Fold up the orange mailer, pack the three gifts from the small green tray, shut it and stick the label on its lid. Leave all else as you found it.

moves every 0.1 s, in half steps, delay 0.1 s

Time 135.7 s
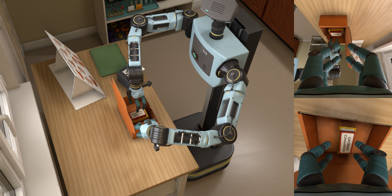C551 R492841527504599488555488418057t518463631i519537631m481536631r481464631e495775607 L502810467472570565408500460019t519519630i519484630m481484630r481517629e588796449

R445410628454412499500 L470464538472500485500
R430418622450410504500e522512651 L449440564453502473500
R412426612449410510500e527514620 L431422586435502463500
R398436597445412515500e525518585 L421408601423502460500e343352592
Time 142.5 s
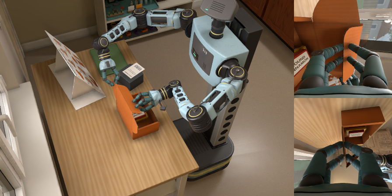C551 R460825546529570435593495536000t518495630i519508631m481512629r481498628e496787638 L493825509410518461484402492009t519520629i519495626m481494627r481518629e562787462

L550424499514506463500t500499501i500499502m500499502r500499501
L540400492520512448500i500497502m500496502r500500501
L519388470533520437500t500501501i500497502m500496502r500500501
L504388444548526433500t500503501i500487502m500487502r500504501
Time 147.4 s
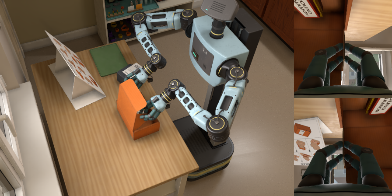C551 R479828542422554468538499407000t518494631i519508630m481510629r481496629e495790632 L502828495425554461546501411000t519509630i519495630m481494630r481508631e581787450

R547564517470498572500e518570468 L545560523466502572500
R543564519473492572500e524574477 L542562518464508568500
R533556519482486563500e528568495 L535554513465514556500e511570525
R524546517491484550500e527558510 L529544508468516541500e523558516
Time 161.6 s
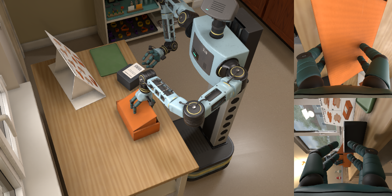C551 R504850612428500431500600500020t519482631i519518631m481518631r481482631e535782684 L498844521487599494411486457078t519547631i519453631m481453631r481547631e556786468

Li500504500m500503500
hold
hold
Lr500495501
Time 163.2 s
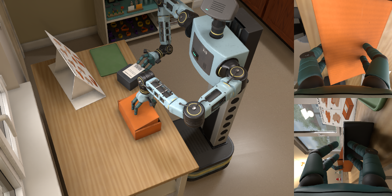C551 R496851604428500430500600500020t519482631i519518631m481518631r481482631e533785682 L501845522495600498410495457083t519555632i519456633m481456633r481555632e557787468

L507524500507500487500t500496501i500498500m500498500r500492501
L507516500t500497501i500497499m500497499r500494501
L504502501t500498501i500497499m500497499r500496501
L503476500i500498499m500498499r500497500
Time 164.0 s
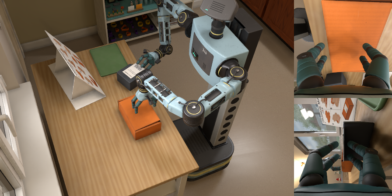C551 R496851604428500431500600500020t519482631i519518631m481518631r481482631e533785682 L502840522501600501410501457092t519556632i519447632m481447632r481554631e556785468

L501482498i500496499
Lr500502500
hold
hold
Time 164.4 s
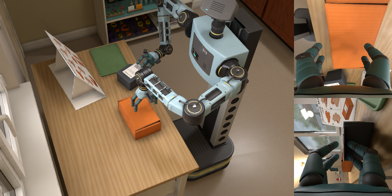C551 R496851604428500431500600500020t519482631i519518631m481518631r481482631e533785682 L502837522501600501410501457100t519558631i519442631m481442631r481559631e556784468

Rt500504501i500494500m500495500r500505500 L492504494497500505500
L479510488493500513500
Rt500505500m500495500r500505500 L467516481490500520500
Rt500506500i500494500m500495500r500505500 L462520478488502523500
Rt500506500i500494500m500495500r500505500 L468526482492502519500
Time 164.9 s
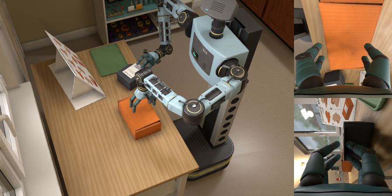C551 R496851604428500431500600500011t519486631i519513631m481514631r481487631e533785682 L499839521496600498410496457100t519558631i519442631m481442631r481559631e556784468

Rt500505500i500494500m500495500r500505500 L481530489493500513500
Rt500506500i500494500m500495500r500505500 L492534494
Rm500495500r500505500 L500528497499500504500
Rt500502499i500496498m500497499r500503499 L501512498
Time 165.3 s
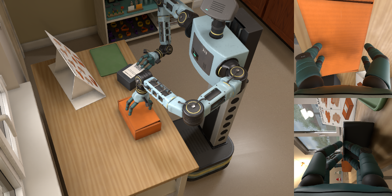C551 R496851604428500431500600500000t519493632i519507632m481508631r481492631e533785682 L495843518488599494411487457100t519558631i519442631m481441631r481559631e556785468

Rt500506496i500489494m500492495r500508495 L501490498
Rt500509494i500484491m500486492r500514492 L495462497501500498500m500501500
Rt500510494i500484491m500486492r500514492 L486438492502498497500
Rt500510495i500485492m500487493 L464426484505498489500
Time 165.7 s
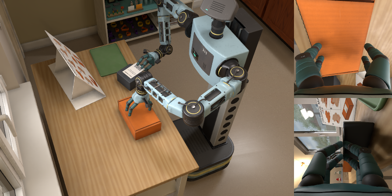C551 R496851604428500431500600500000t519494631i519506631m481506630r481494630e533785682 L494843518488599494410486458101t519558631i519441631m481441631r481559631e556785468

L446428479507498483500
L440436477508498481500
L446448479509498484500
L466466486
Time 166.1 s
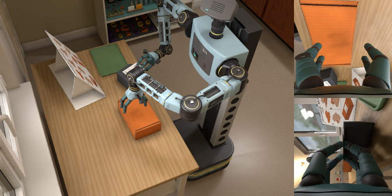C551 R496851604428500431500600500000t519494630i519506631m481506630r481494630e533785682 L487832515496600498410495456101t519558631i519441631m481442631r481559631e552781473

L483482493
L497492498500500500500
hold
hold
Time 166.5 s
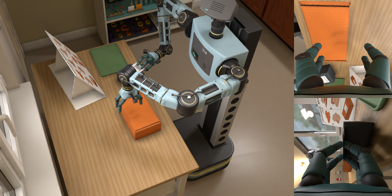C551 R496851604428500431500600500000t519494630i519506631m481506630r481494630e533785682 L482828514500600500410500456101t519558631i519441631m481442631r481559631e549779477

hold
R504492501 Lt500494500i500506500m500506500r500494500
R506484502
R508470503 Lt500495500i500506500m500506500r500494500
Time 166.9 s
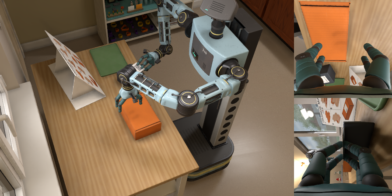C551 R496850604428500431500600500000t519494630i519505631m481506630r481494630e533785682 L482828514500600500410500456095t519555631i519444631m481444631r481556631e549779477

R504458501 Lt500495500i500506500m500506500r500494500
R497440488 Lt500494500i500506500m500506500r500494500
R485428470499502502500 Lt500494500i500506500m500506500r500494500
R476430444499504502500 Lt500494500i500506500m500506500r500494500
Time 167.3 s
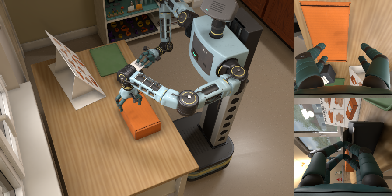C551 R496843604428501431500600501000t519494630i519505631m481506630r481494630e535780684 L482827514500600500410500456081t519548631i519451631m481451631r481549631e549779477

R468442421499506502500 Lt500494500i500506500m500506500r500494500
R467460398500508500500 Lt500495500i500506500m500506500r500494500
R465474384500508500500 Lt500495500i500506500m500506500r500494500
R471484376500510500500 Lt500495500i500506500m500506500r500494500
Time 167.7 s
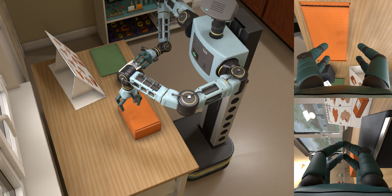C551 R490834591425500433500600500000t519494630i519505631m481506630r481494630e534780683 L482828514500600500410500456068t519542631i519458631m481458631r481543631e549779477

R478488373501510498500 Lt500495500i500506500m500506500r500495500
R495490373505512493500e419590417 Lt500495500i500505500m500505500r500495500
R514492374508514489500 Lt500495500i500505500m500505500r500495500
R534496374510514485500 Lt500495500i500505500m500505500r500495500
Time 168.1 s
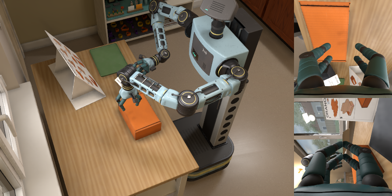C551 R486833571421502438502600500000t519494630i519505631m481506630r481494630e523795674 L482828514500600500410500456056t519536631i519464631m481464631r481537631e549779477

R544498374512516484500 Lt500495500i500505500m500505500r500495500
R551498374513516482500 Lt500495500i500505500m500505500r500495500
R551498374513516482500 Lt500495500i500505500m500505500r500495500
R553496375513514482500e482578332 Lt500495500i500505500m500505500r500495500
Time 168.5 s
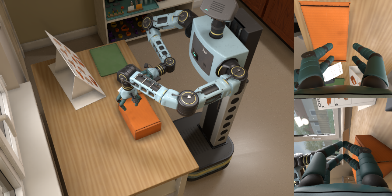C551 R493833551417512446511599506000t519494630i519505631m481506630r481494630e513811654 L482828514500600500410500456044t519529631i519469631m481469631r481531631e549778477

R549496380510514483500 L503500500t500495500i500505500m500505500r500495500
R545496397509512484500 Lt500495500i500505500m500505500r500495500
R537496418507510487500 Lt500495500i500505500m500504500r500495500
R523496450 Lt500495500i500505500m500504500r500495500
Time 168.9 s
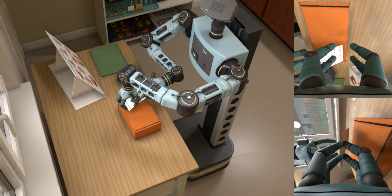C551 R500833532414523454520597511000t519494630i519505631m481506630r481494630e511822628 L482828513500600500410500456032t519523631i519475631m481475631r481526631e549779477

R513498475502502497500 Lt500495500i500505500m500504500r500495500
Lt500495500i500504500m500504500r500495500
Lt500495500i500505500m500504500r500495500
Lt500495500i500504500m500504500r500495500
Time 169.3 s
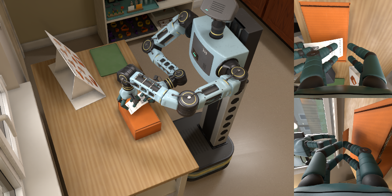C551 R502832528414526456523597512000t519494630i519505631m481506630r481494630e513825619 L482828513500600500410500456021t519517631i519480631m481479631r481520631e549779477

Lt500495500i500504500m500504500r500495500
Rt500509496i500484491m500488494 Lt500495500i500504500m500504500r500495500
Li500504500m500504500r500495500
R499500504 Li500504500m500504500r500495500
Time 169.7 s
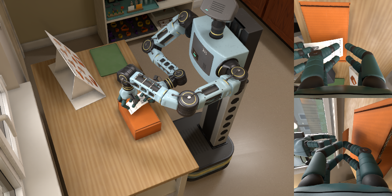C551 R502832528414526456523597512000t519494630i519505630m481506630r481494630e513825619 L482828513500600500410500456010t519511631i519485631m481484631r481514631e549779477

Li500504500m500504500
Lt500498499i500503499m500502499r500497499
Lt500494498i500507497m500507497r500493497
Lt500499500i500501500m500501500r500498500
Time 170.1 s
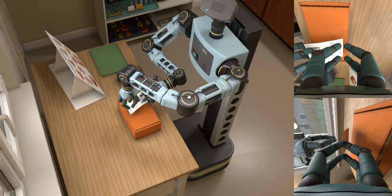C551 R502833528414526456523597512000t519494630i519505630m481506630r481494630e513825619 L482828513500600500410500456004t519509630i519489630m481488630r481510631e549779477

Lt500497499i500505498m500505498r500494498
Lt500504501i500499502m500499502r500503502
R502502501 L503504502t500503501
R500504500 L504512508m500499502
R498510499 L507524515500498500500
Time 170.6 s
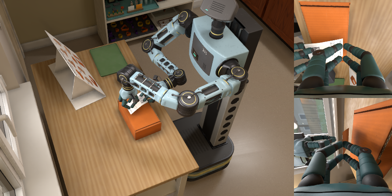C551 R502833528414526456523597512000t519494630i519505630m481506630r481494630e513825619 L482828514500600500410500456002t519509631i519491631m481490630r481508631e549779477

R497516498 L511536523r500501500e499514504
R498522499 L513546527e499516504
R500526500 L513550527500498500500
R504530501 L512554521
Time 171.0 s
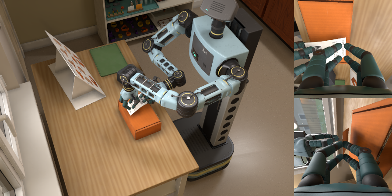C551 R501835528414526456523597512000t519494630i519505630m481506630r481494630e513825620 L483833516500600500411500455003t519510631i519490631m481490631r481510631e549781477

R508532503 L511554515
R509530504 L510552510
R509524504 L508546506
R508516503 L506540502
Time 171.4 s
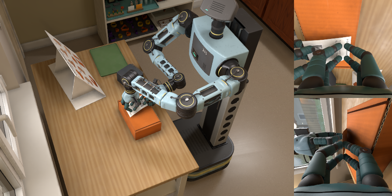C551 R502840528414526456523597512000t519494630i519505630m481506630r481494630e514826620 L485842519500600500411500454003t519510631i519490631m481490631r481510631e549784478

L503530502
L503520500
hold
Li500499500
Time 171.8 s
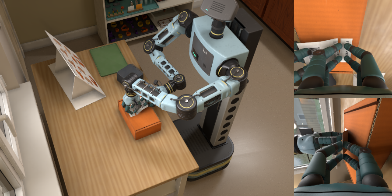C551 R502842528414526456523597512000t519494630i519505630m481506630r481494630e515827621 L485847519500600500411500454003t519510631i519491631m481490631r481510631e550787478

L502510501
hold
Lt500501501
Rt500507497i500488494m500491496r500510495 Lt500502501r500501501
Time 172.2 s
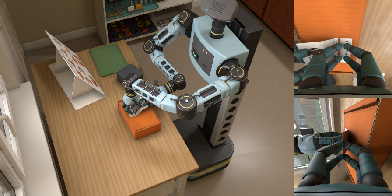C551 R502842528414526456523597512000t519494630i519505630m481506630r481494630e515827621 L485847519500600500411500454003t519509631i519490631m481490631r481509631e550787478

Rt500502499i500496498m500497499r500503499
Rt500499500i500501500m500501500r500499500
Rt500497500i500503500m500503500r500497500
Rt500495500i500505500m500505500r500495500
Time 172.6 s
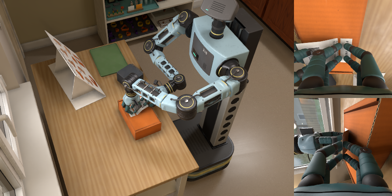C551 R502842528414526456523597512000t519493631i519506631m481507630r481493631e515827621 L485847519499600500411499454003t519509631i519490631m481490631r481509631e550787478

R500500500t500493500i500509500m500508500r500492500 Lt500503501r500502501
Ri500509500m500506500r500494500
Ri500508500
Ri500507500
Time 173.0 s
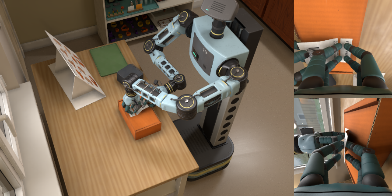C551 R503842528414526456523597512010t519487631i519513630m481514630r481486631e515827621 L485847519499600500411499454003t519509631i519490631m481490631r481510631e550787478

R503502502i500507501m500501501 Lt500503502m500499500
R505502503
R507504505i500506502 Lr500502502
R507502505
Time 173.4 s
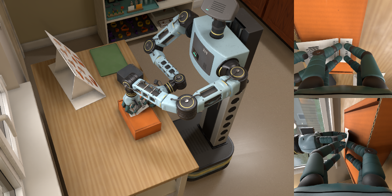C551 R503842529414526456523597512013t519486631i519515630m481515631r481485631e515827621 L485847519499600500411499454003t519509631i519490631m481490631r481510631e549787478

R507502505
R507502505
R508502506 Lt500504501m500501500
R508502506i500502501 L503510500r500503501
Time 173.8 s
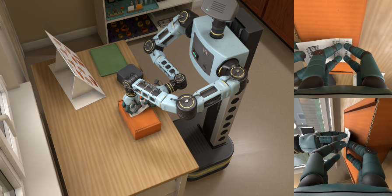C551 R504842529414526456523597512016t519485631i519517631m481516631r481485631e515827621 L485847519499600500411499454003t519509631i519490631m481489631r481509631e549787478

R510502507i500501500 Lt500505502
R510502507 Lr500504501
Ri500499499
Lr500504502
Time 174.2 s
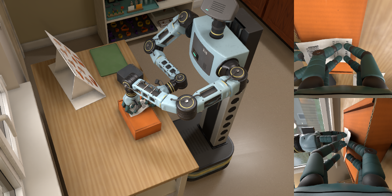C551 R504842529414526455523597512017t519485631i519519632m481516631r481485631e516827621 L485847519499600500411499454003t519509631i519490631m481490631r481509631e550787478

Ri500498499
Lt500505502
Ri500497498 Lr500504502
Ri500497498 Lt500505502
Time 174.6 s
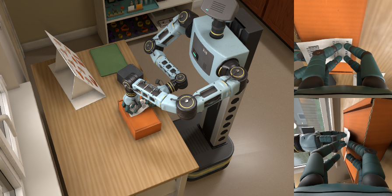C551 R505842530414526455523597512016t519485631i519518632m481516631r481485631e516827621 L485847520499600500411499454003t519509631i519490631m481490631r481509631e550787478

hold
Ri500499500
R498502499 Lr500504501
Lt499505502
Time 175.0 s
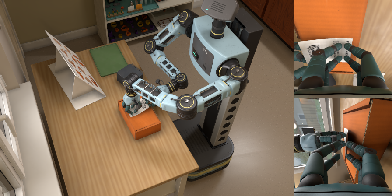C551 R505842530414526456523597512013t519485631i519515630m481515631r481485631e516827621 L486847520499600500411499454004t519510631i519490631m481490631r481510631e550787478

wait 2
R503500500
R504500501 Lt500505502
R506500502
R507500505
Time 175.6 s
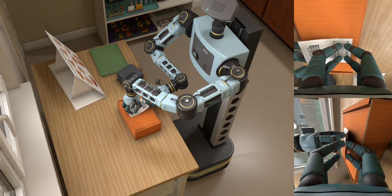C551 R505842530414526456523597512013t519485631i519515631m481515631r481485631e516828621 L486847519499600499411499454004t518510631i519490631m481490631r481510631e549787478

R507500505
R507500505
R506500502
R506500502 Lt500506502
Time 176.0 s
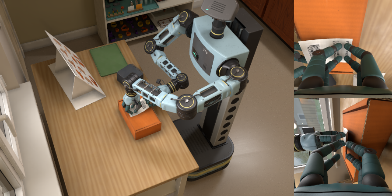C551 R506842531414526456523597512013t519485631i519515631m481515631r481485631e516828621 L486847519499600499411499454004t518510631i519490631m481490631r481510631e549787478

R508500503 Lr500503502
hold
R507500505
R505500503
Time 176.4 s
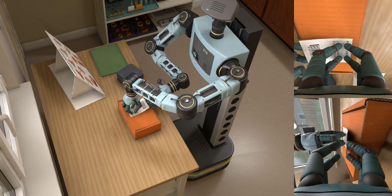C551 R507842531414526456523597512013t519485631i519515631m481515631r481485631e517828621 L486847519499600500411499454004t518510631i519490631m481490631r481510631e549787478

R508500503
R506500502
R508500503
hold
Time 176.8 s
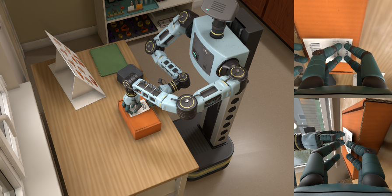C551 R508842531414526456523597512013t519485631i519515631m481515631r481485631e517828621 L486847519499600500411499454004t518510631i519490631m481490631r481510631e550787478

R507500505
R505500503
R505500503
hold
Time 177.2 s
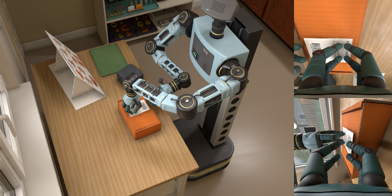C551 R509842532414526456523597512013t519485631i519515631m481515631r481485631e517829622 L486847519499600500411499454004t518510631i519490631m481490631r481510631e550787478

hold
Lt501506502
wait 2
R500502517t500487501i500513501m500512500r500487501 L500498500
R500504537t500481501i500518501m500518500r500482501 L504486501
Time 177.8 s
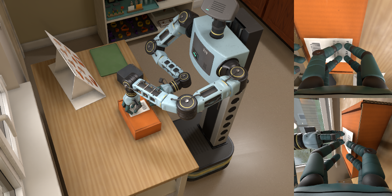C551 R510842532414526456523597512014t519485631i519515631m481516631r481485631e517829622 L486847520499600500411499454004t519510631i519490631m481490631r481510631e550787478

R504506567497500505500t500484500i500516500r500484500 L517478507r500503501
R506508588495500511500e493480579 L533476516t500502501r500501500
R509510605493500517500i500508500m500507500e495474590 L545486523t499496499r500498499
R510510610489500522500i500504500m500503500 L545502523t499495498
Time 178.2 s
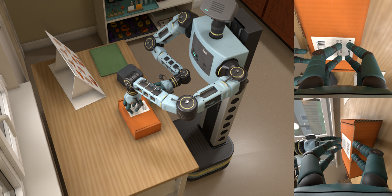C551 R510843543414522455520597510048t519467631i519531631m481532631r481468631e517827630 L488844521500600500411500454009t519515633i519490631m481490631r481513632e550786477

R510510610487500525500m500501500 L534518517r500498499
R509510607486500527500 L519526508t500498499
R510508593488500523500 L508522503
R508506575490502520500
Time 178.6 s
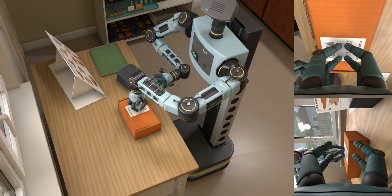C551 R511845560412508454507600504051t519467631i519534631m481533631r481467631e517823645 L493847523500600500411500454004t518511631i519490631m481490631r481511631e552787475

R506504546 L503492500
Ri500499500 L506478502e500486497
L517468507e499478494
L530468514e507484487
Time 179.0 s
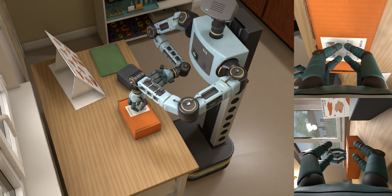C551 R511845568411500454500600500051t519467631i519533631m481533631r481467631e519820652 L493846524500600500411500454004t519510631i519490631m481490631r481510631e552788474

L543484519e505492489
L545504520e507504490
L534524514
L520536510
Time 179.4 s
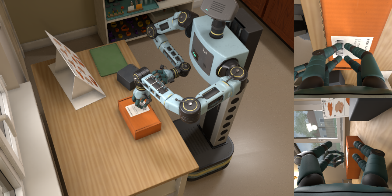C551 R512845568411500454500600500050t519467631i519533631m481533631r481467631e519820652 L499843527500600500411499454004t519510631i519490631m481490631r481510631e553785472

L508532503
L504518501
L503492500
L503474500
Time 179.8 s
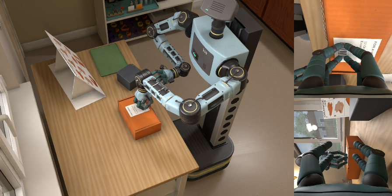C551 R511845568411500454500600500050t519467631i519533631m481533631r481467631e519820652 L501847527500600500411500454004t519510631i519490631m481490631r481510631e553788472

L503456500
L503448500
L503460500
hold
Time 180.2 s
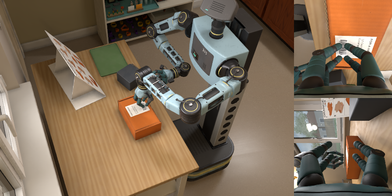C551 R511845568411500454500600500050t519467631i519533631m481533631r481467631e519820652 L501841527500600500411500454004t519510631i519490631m481490631r481510631e553786472

hold
hold
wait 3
R504498501
hold
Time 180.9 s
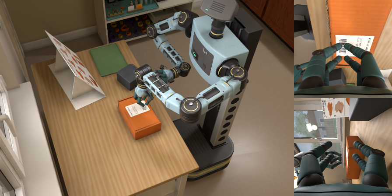C551 R511845568411500454500600500050t519467631i519533631m481533631r481467631e519820652 L501840527500600500411500454004t519510631i519490631m481490631r481510631e553784472

hold
hold
hold
L509486484t500512500i500488500m500488500r500512500
L518472464t500518500i500482500m500482500r500518500
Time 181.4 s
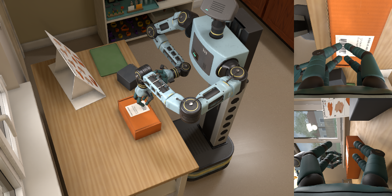C551 R512845568411500454500600500050t519467631i519533631m481533631r481467631e519820652 L501840527500600500411500454005t519511631i519490631m481490631r481511631e553784472

L532458434
L545454409
L555460389
L560468375m500498500
